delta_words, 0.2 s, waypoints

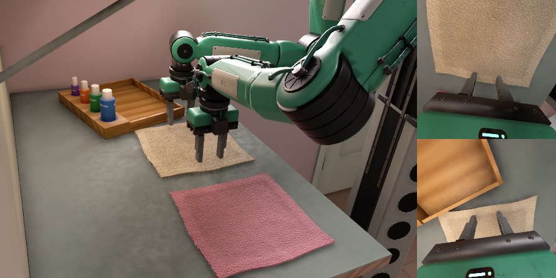R -46 492 1003, -1 100 0, 91 1 42, 47. L 38 489 813, 0 100 0, 91 0 42, 45. Base. Camera 523, 3 48 88, 100 -7 0

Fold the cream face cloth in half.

R down 14 away 1 tipaway 0 L down 13 tipaway 0 B500500500
